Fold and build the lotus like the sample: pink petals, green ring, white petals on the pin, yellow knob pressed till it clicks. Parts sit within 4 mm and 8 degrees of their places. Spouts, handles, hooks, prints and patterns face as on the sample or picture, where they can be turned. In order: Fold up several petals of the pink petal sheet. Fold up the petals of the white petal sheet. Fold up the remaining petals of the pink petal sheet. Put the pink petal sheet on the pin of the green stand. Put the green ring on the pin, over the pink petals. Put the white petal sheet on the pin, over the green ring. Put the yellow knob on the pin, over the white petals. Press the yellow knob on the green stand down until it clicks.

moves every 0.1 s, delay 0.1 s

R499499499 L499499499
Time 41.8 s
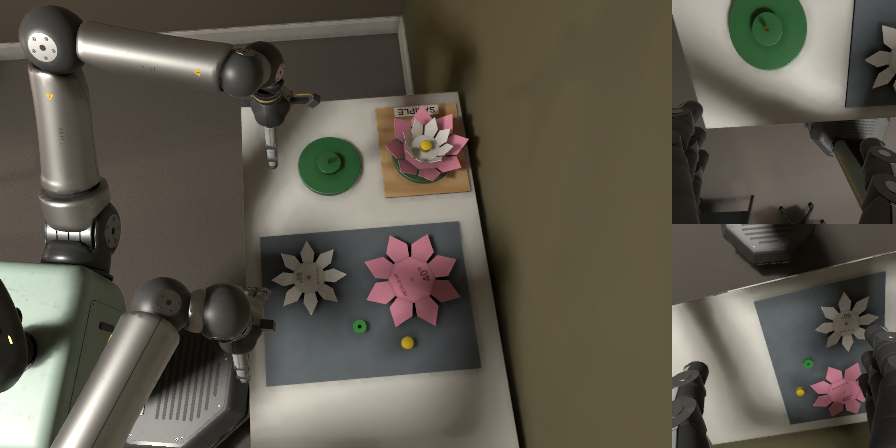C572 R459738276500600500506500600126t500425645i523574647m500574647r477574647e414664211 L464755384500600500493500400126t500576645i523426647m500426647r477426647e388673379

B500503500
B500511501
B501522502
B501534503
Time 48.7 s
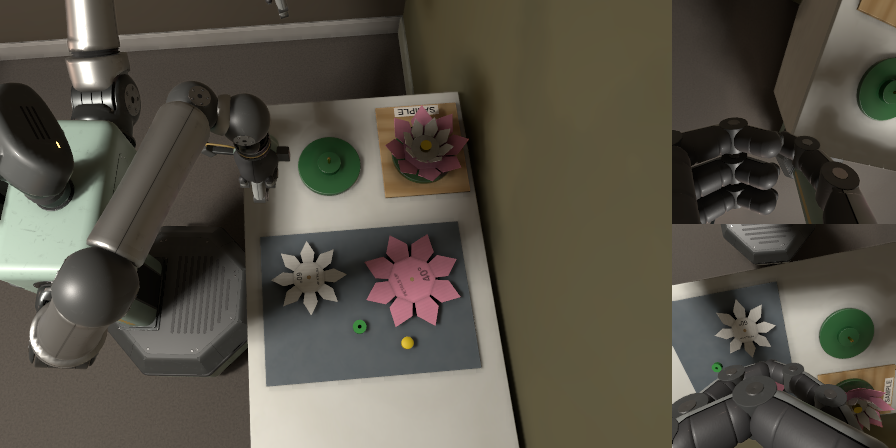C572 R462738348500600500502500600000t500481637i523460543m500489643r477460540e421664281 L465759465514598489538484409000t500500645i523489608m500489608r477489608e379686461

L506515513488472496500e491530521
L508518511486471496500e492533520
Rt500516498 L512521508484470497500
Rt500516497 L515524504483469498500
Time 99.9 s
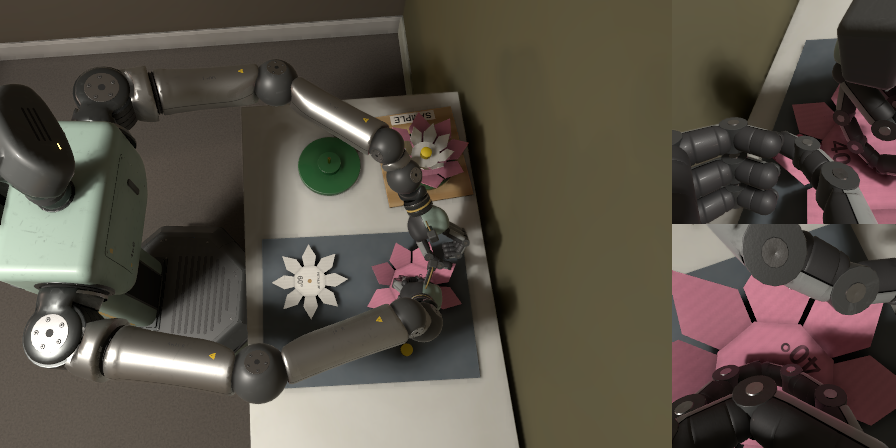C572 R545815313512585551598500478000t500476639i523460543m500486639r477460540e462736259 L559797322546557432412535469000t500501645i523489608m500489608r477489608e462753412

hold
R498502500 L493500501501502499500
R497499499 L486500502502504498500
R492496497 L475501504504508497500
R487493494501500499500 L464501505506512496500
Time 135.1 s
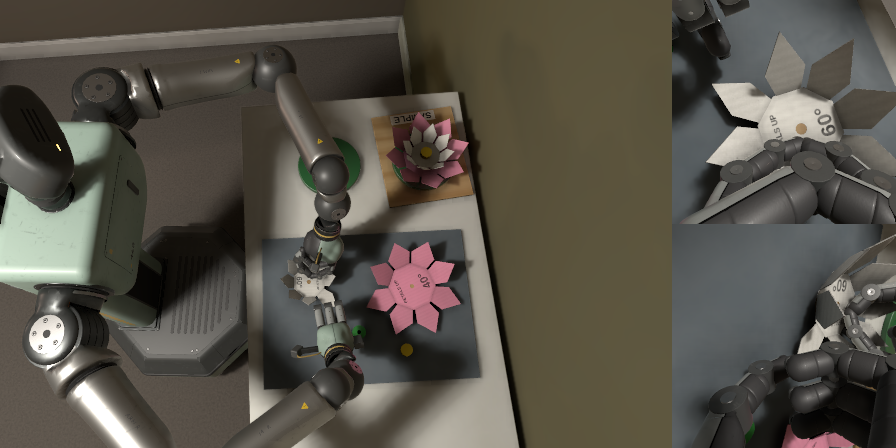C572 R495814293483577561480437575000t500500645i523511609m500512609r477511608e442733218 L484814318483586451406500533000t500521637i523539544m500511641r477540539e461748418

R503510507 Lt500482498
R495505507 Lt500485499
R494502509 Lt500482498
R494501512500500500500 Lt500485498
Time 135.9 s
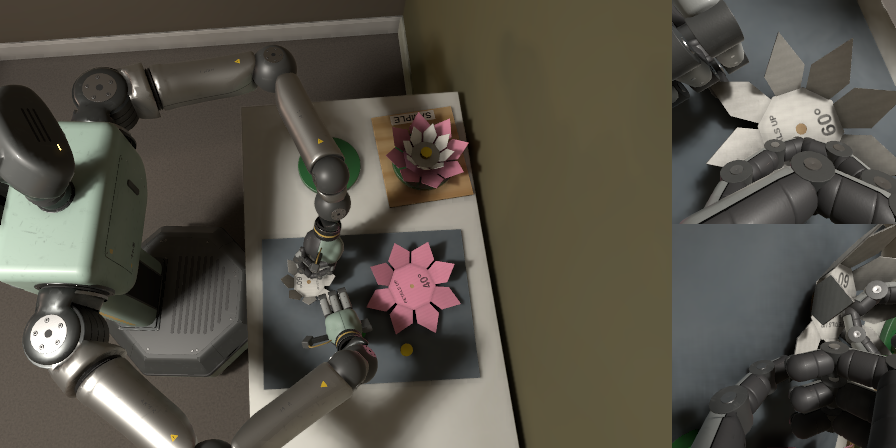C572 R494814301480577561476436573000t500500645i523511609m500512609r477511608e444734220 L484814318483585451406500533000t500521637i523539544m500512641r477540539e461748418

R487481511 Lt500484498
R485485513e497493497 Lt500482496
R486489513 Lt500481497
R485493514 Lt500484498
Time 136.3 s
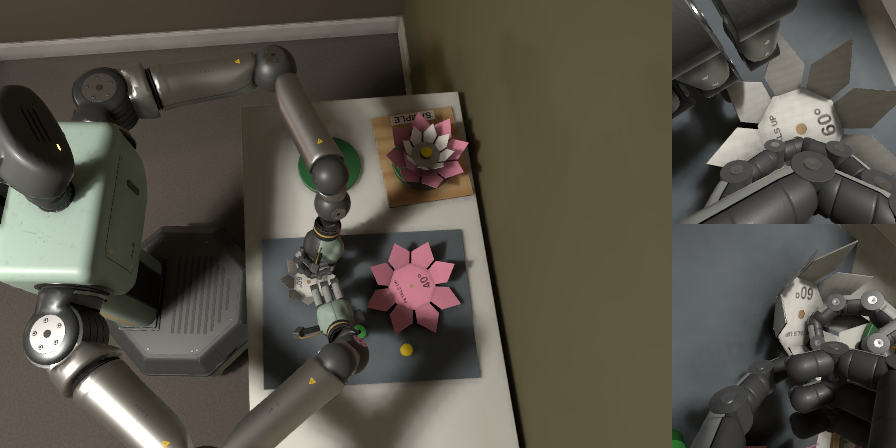C572 R488808306480577561476436573000t500500645i523511609m500512609r477511608e442731218 L484814318483585451406500533000t500521637i523539544m500512641r477540539e461748418

R485497514 Lt500482498
R490499509 Lt500485498
R498499501 Lt500482498
R514500487 Lt500484498
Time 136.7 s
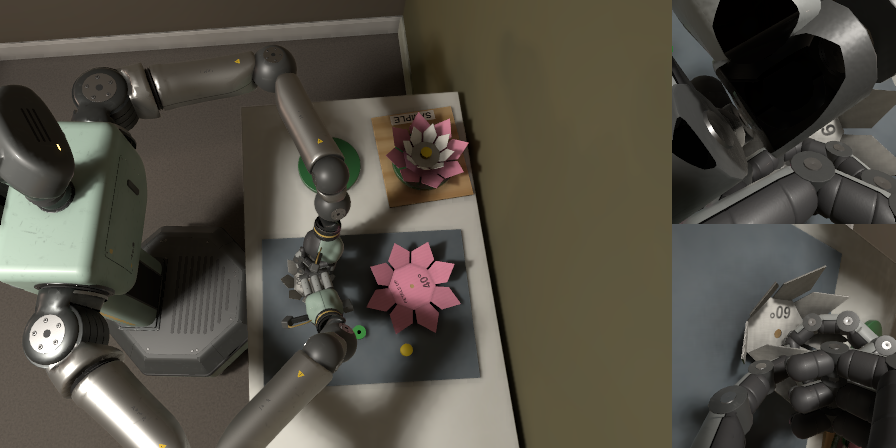C572 R485807309480577561476436573000t500500645i523511609m500512609r477511608e442732217 L484814318483585451406500533000t500521637i523539544m500512641r477540539e461748418

R527499476 Lt500482498
R527488476 Lt500484498
R520478481
R510483490 Lt500482498
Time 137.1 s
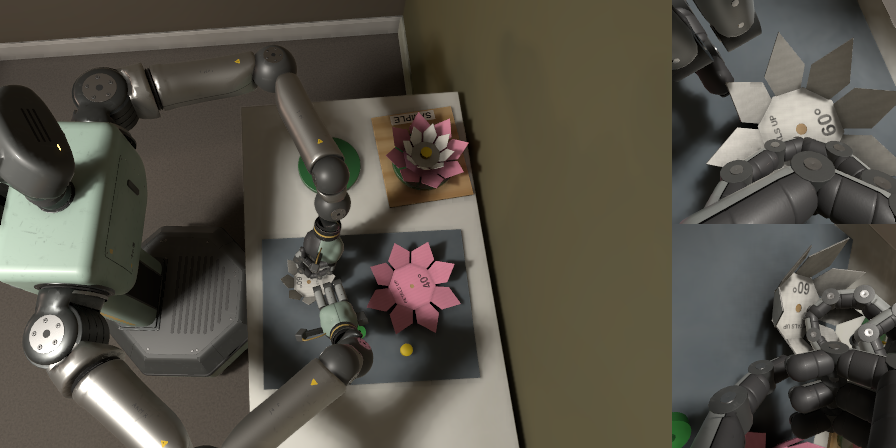C572 R494804300480576561477436573000t500500645i523511609m500512609r477511608e443728219 L484814318483585451406500533000t500521637i523539544m500512641r477540539e461748418

R503493497 Lt500481497
Lt500484498
Lt500482496
Lt500482498
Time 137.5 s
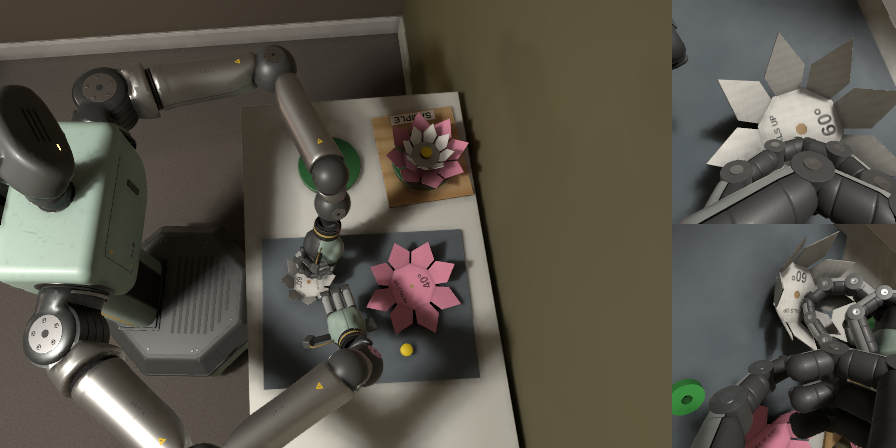C572 R496801298480577561476436573000t500500645i523511609m500512609r477511608e443727220 L484814318483586451406500533000t500521637i523539544m500512641r477540539e461748418

Lt500484498
R499500501 Lt500484498
R498501501 Lt500482498
Lt500481497
R499499501 Lt500484498
Lt500482496
Lt500482498
R502500501500501499500 L498501502t500484498
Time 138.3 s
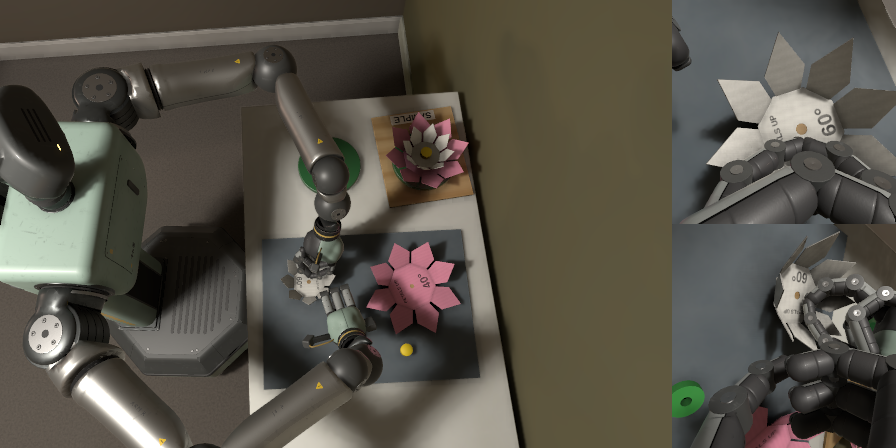C572 R496802298480577561476436573000t500500645i523511609m500512609r477511608e443727220 L484814318483585451406500533000t500521637i523539544m500512641r477540539e461748418

R506500500500501498500 L498498502t500484498
R514501499500502496500 L500490501500498500500t500482498
R523501499499504494500 L503479500499496500500t500481497
R533502499499506491500 L507468500499494500500t500484498
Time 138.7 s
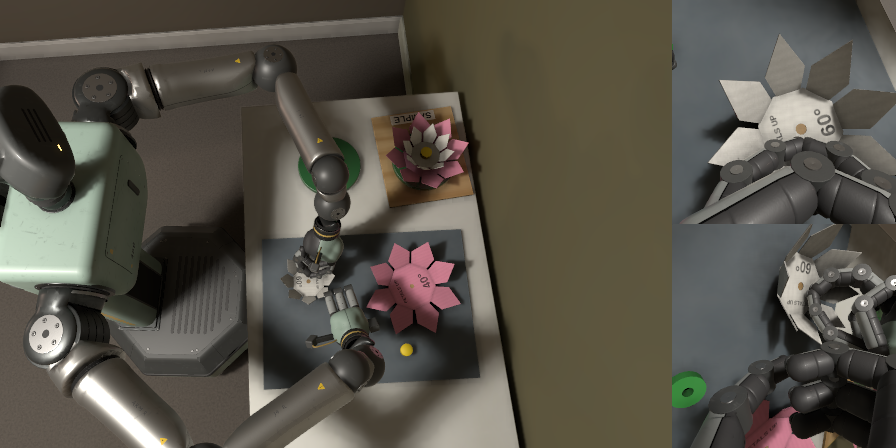C572 R501802298485577561476437574000t500500645i523511609m500512609r477511608e444728221 L484811318484586451405500531000t500521638i523539544m500512641r477540539e461747419

R542503499499508489500e508501510 L512461500498492500500t500482496e500481502
R547504498499509488500 L520463499497489500500t500481497
R550503498498509487500 L529472498497487500500t500484498
R551504498498510486500 L539485497498486500500t500484498
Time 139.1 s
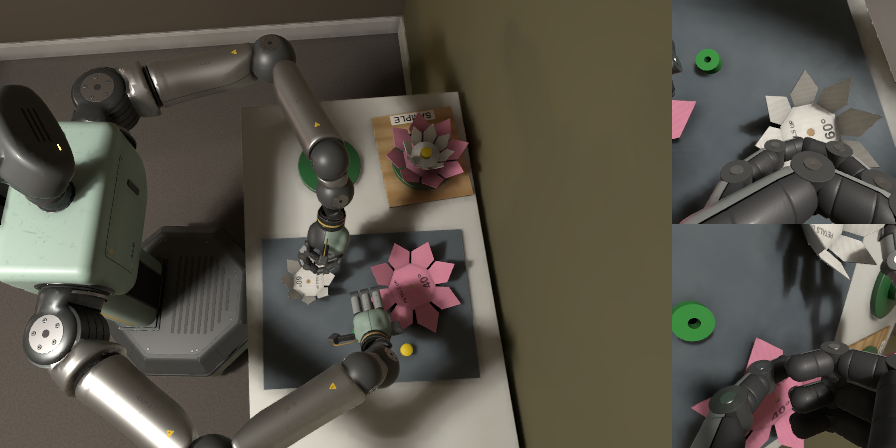C572 R523804297507580560475443578000t500500645i523511609m500512609r477511608e448729225 L493795317492584446401501516000t500521638i523539544m500512641r477540539e461741419

R551504498499510486500 L547499495497486500500t500482498
R551505497499509486500 L552510494497486500500t500481497
R552504497499509486500 L554515495497486500500t500484498
R550503498498510486500 L555515495497486499500t500481496e507503472
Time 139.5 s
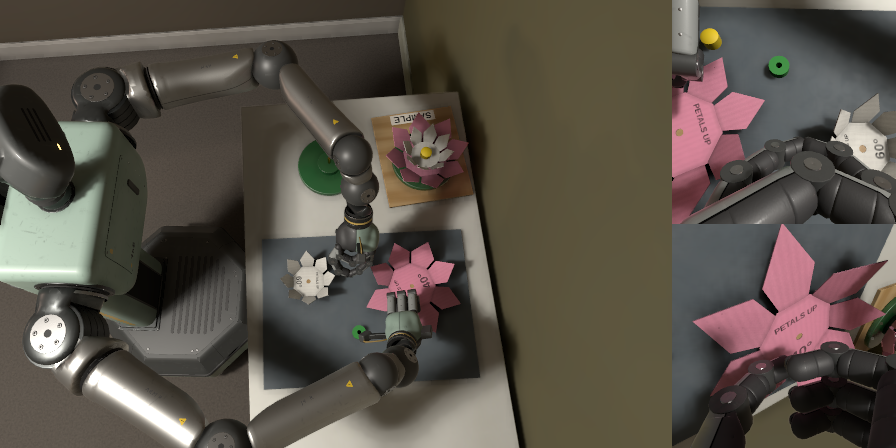C572 R543806296527578557474449582000t500500645i523511609m500512609r477511608e452734232 L513797315501582442400500498000t500521638i523539544m500512641r477540539e464742411

R549503498498510486500 L554516495498486499500t500481497e506501466
R545503499499509487500 L550514495498487499500t500484498
R538503499499507489500 L544512496498488499500t500483498
R528502499499505492500 L533509497498491499500t500482498
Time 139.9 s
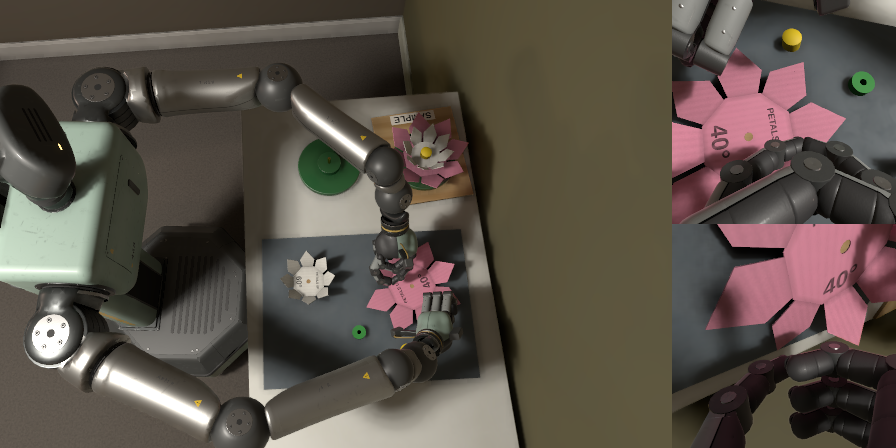C572 R564808295548572551476455586000t500500645i523511609m500512609r477511608e457739241 L536803313512580441402499478000t500521638i523539543m500512641r477540539e466742397

R517501500499504495500 L521506498499494498500t500481497
R509499500500503497500 L510503499t500484498m500490381
R502498501500501498500 L503500500500499499500t500483497
Lt500481496
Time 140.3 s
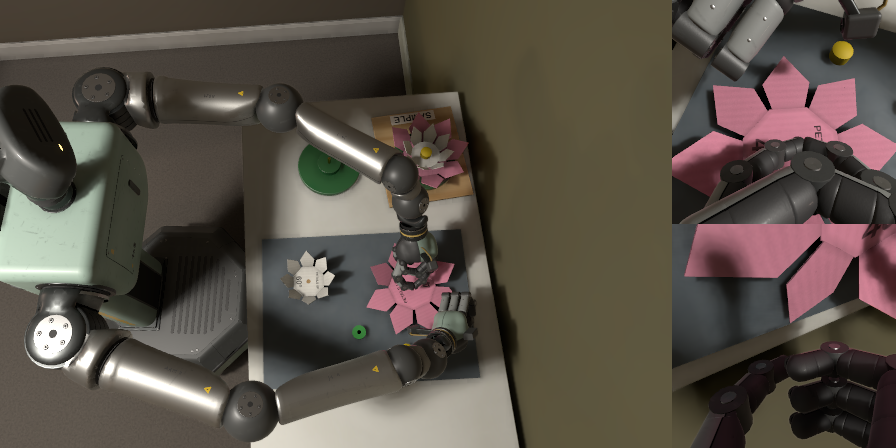C572 R572808294555569548478457587000t500500645i523511609m500512609r477511608e458741244 L545806312517579441404500472000t500522638i523539543m500512641r477540539e466742390

Lt500481497
Lt500481497
Lt500484498
Lt500481496
L497499502t500481497
hold
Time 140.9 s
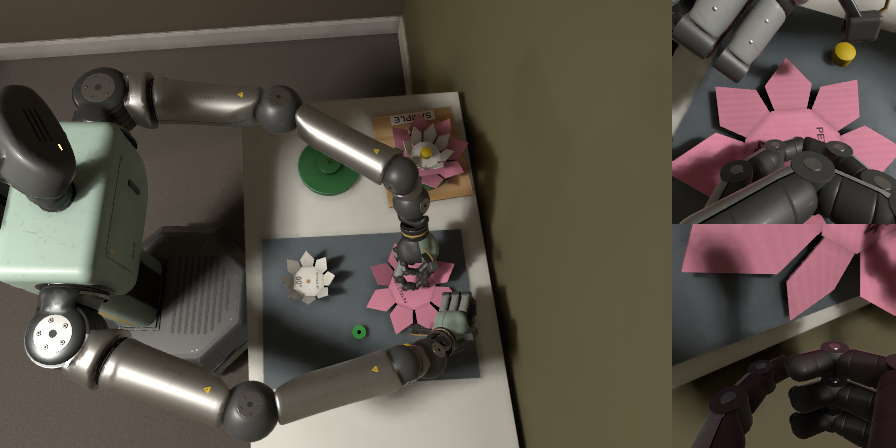C572 R572808295555569548477457587000t500500645i523511609m500512609r477511608e458741244 L545806312518579441404500471000t500522638i523539543m500512641r477540539e466743390

L497499501t500484498
Lt500483497
Lt500481496
R498500501 L498500501t500481497
R497503501 L497502501
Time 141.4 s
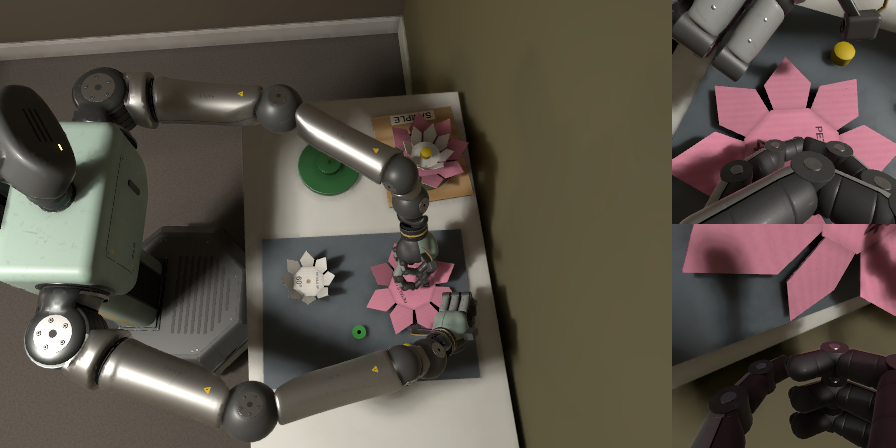C572 R572808295555569548477457587000t500500645i523511609m500512609r477511608e458741244 L545806312518579441404500471000t500522638i523539543m500512641r477540539e466743390

R495506501 L497504501t500484498
R495507501 L497507500t500483497
R494507502 L497510500500499500500t500481496
R494507503 L496513500t500481497
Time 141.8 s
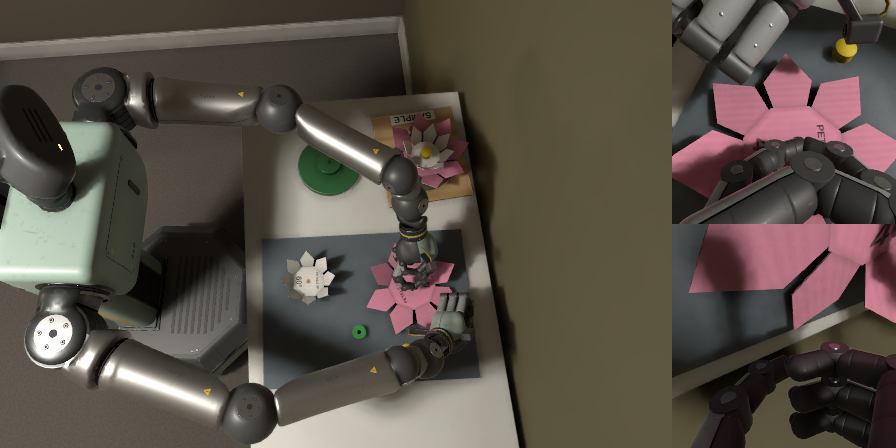C572 R571811295555569548477457588000t500500645i523511609m500512609r477511608e457743242 L544809311518579441404500471000t500522638i523539543m500512641r477540539e466745391

R494507502e502501502 L497512501
R494507501e500502501 L498510501t500481497
R495507501 L498507501t500484498
R496508502 L497504501t500483497
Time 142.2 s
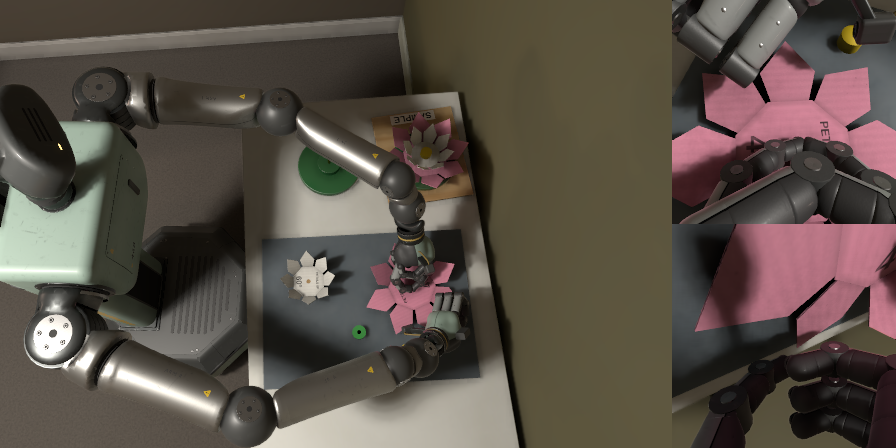C572 R568815295555569548477457588000t500500645i523511609m500512609r477511608e457744241 L544814311518579441404500470000t500522638i523539543m500512641r477540539e465747391

R497507505 L498503501
R496505508 Lt500481496
R496501510 Lt500481497
R495498512
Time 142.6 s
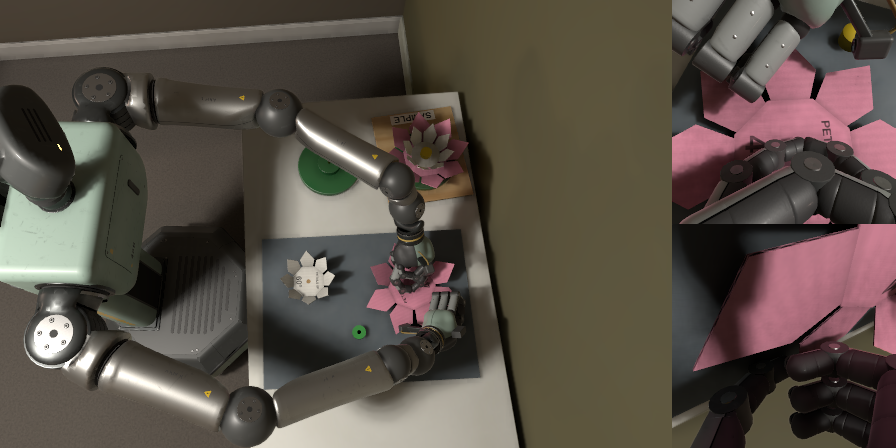C572 R567818298555569548477457587000t500500645i523511609m500512609r477511608e457745242 L544814311518579441404500470000t500522638i523539543m500512640r477540539e465748391

R494496512t500501500
R495490508 Lt500483498
R495484504
R491480504 Lt500483497
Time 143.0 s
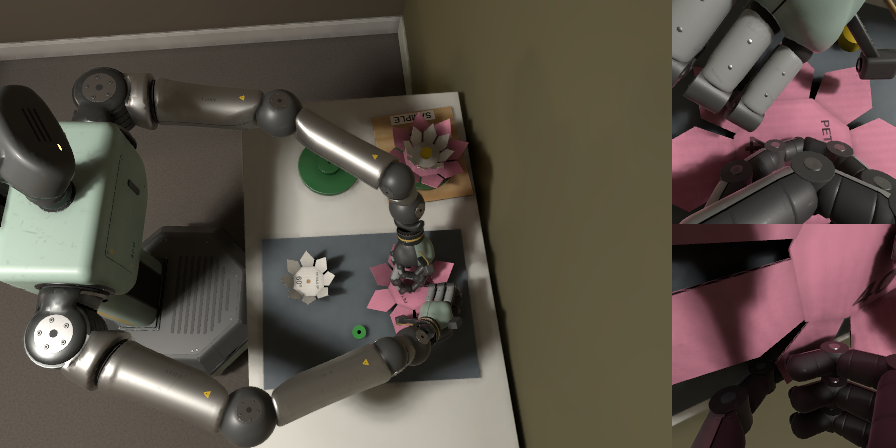C572 R565814302555569548477457588000t500500645i523511609m500512609r477511608e457743240 L544814311518579441404500471000t500522638i523539543m500512640r477540539e465748390

R487481505
R490487504 Lt500481496
R498495501
R512497492500500502500 Lt500481497
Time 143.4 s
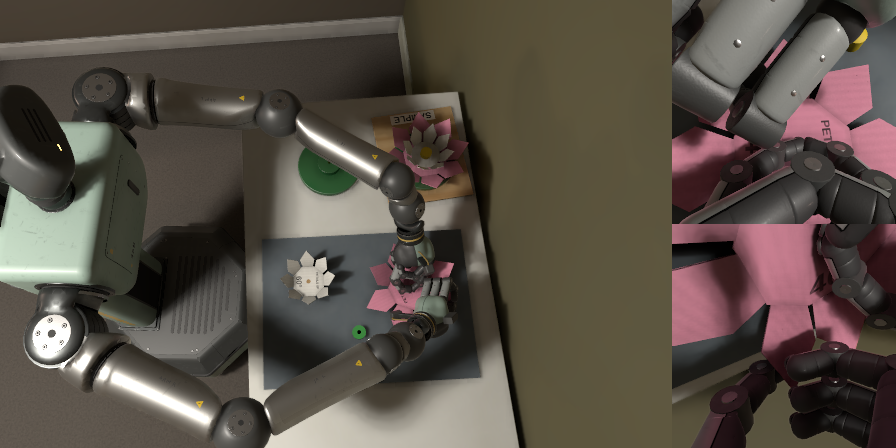C572 R562809303555569548477457588000t500500645i523511609m500512609r477511608e455740237 L544814311518579441404500470000t500522638i523539543m500512640r477540539e465748390

R521497483501500503500
R510501474501500505500 Lt500480497
R492507467501500507500 Lt500483498
R480509465501500508500
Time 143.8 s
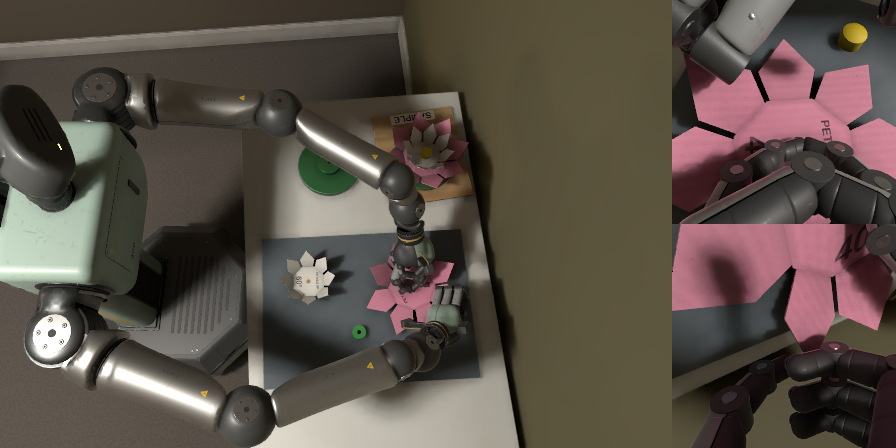C572 R566810292550572549481455587000t500500645i523511609m500512609r477511608e456740239 L544814311518578441404500471000t500522638i523539543m500512640r477540539e465748390

R474510469501500508500 Lt500481496
R469510473500500508500e488496478
R469511478500500508500e490496480 Lt500481497
R480510489
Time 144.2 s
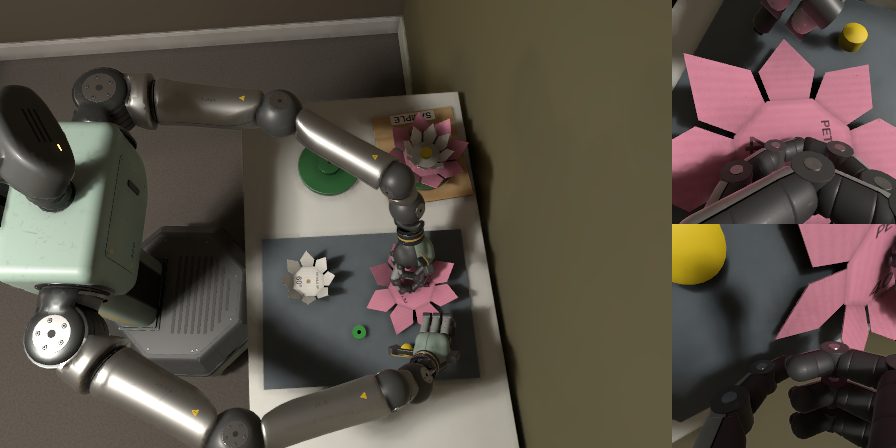C572 R555814281542576549486452587000t500500645i523511609m500512609r477511608e451739229 L544814311518579441404500471000t500522638i523539543m500512640r477540539e465747390

R492510500500500502500 Lt500480497
R499505509 Lt500483498
R500501512
R499498514 Lt500483497
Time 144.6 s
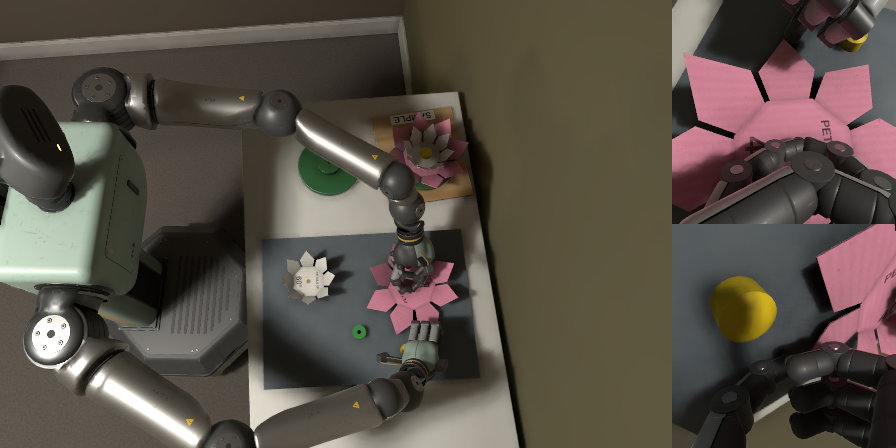C572 R552818281540577549487451587000t500500645i523511609m500512609r477511608e451740229 L544814311518579441404500471000t500522638i523539543m500512640r477540539e465747390

R499496514 Lt500481496
R498490511
R497483508 Lt500481497
R495480510 Lt500480497
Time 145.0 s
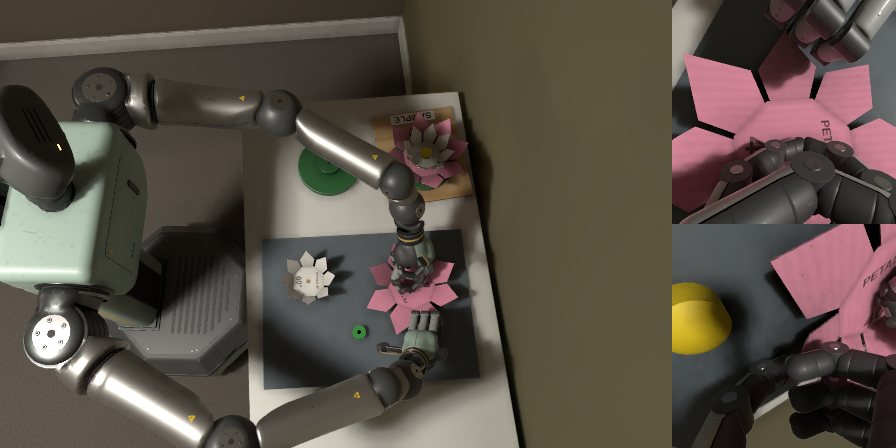C572 R552814287540577549487452587000t500500645i523511609m500512609r477511608e451738229 L544814311518579441404500471000t500522638i523539543m500512640r477540539e465747390

R493481512 Lt500483498
R495488509
R499495502
R505497488 Lt500481496
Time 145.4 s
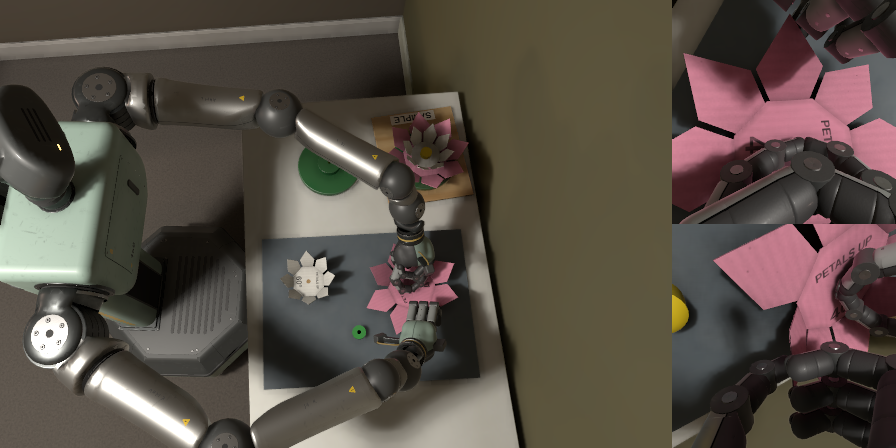C572 R550809290540577549487452587000t500500645i523511609m500512609r477511608e451736229 L544814311518579441404500470000t500522638i523539543m500512640r477540539e465747390

R510495477 Lt500481497
R507496482
Lt500480497
Lt500483498
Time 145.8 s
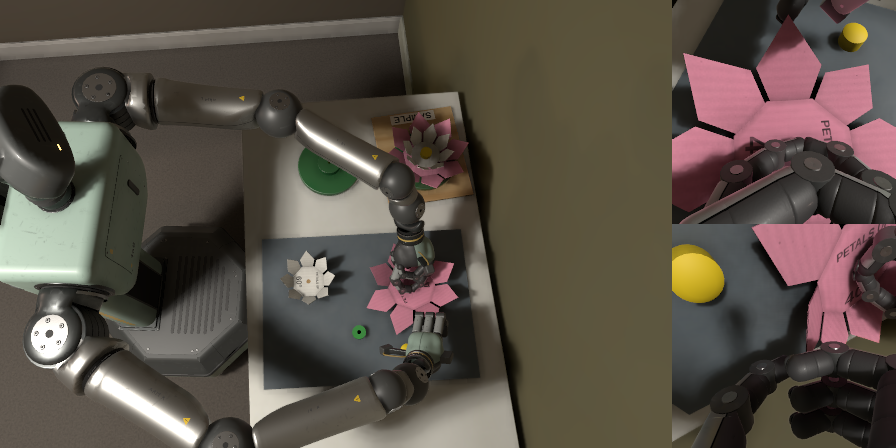C572 R553808283540577549487451586000t500500645i523511609m500512609r477511608e451735229 L544814311518579441404500470000t500522638i523539543m500512640r477540539e465747390

hold
R497499499500500501500 Lt500481496
R482499493501504504500
R466499487502509507500e481495472 Lt500481497
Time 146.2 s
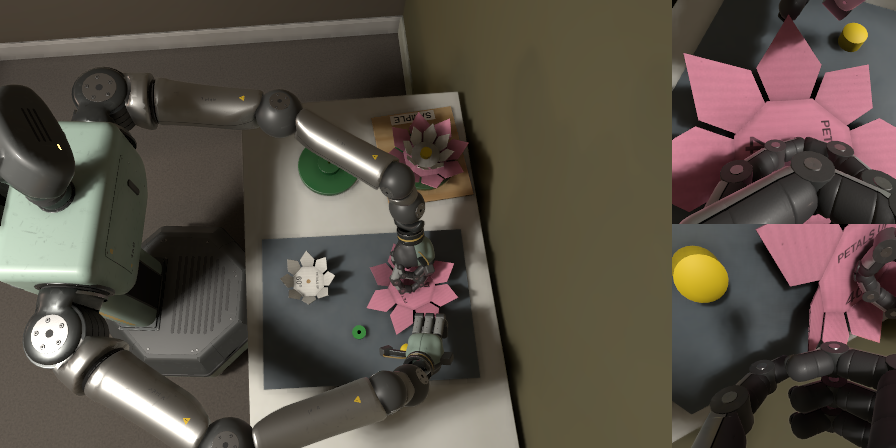C572 R548808281539578548493450586000t500500645i523511609m500512609r477511608e449735227 L544814311518578441404500471000t500522638i523539543m500512640r477540539e465747390

R456501488502511509500
R454506494502511510500 Lt500480497
R462516499502511510500 Lt500483498
R473522501502511509500
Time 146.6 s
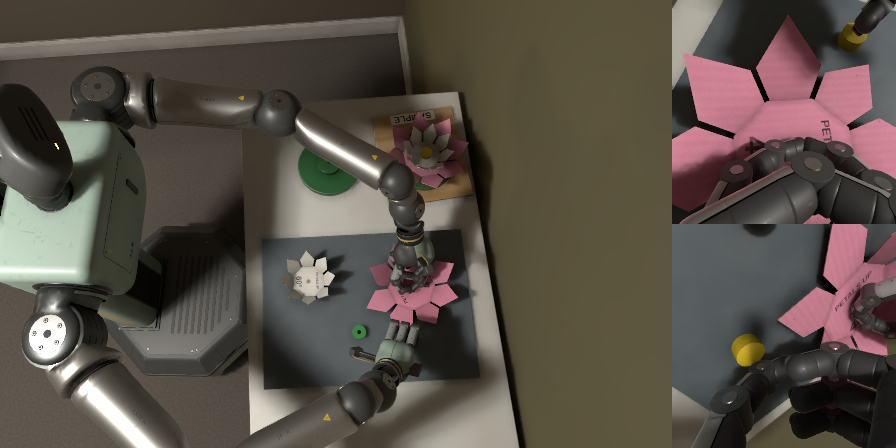C572 R532811278536582545512448585000t500500645i523511609m500512609r477511608e439735214 L544814311518579441404500470000t500522638i523539543m500512640r477540539e465747390

R486520503 Lt500481496
R496512505500502502500 Lt500481498
R501505508 Lt500481497
R503501511 Lt500480497
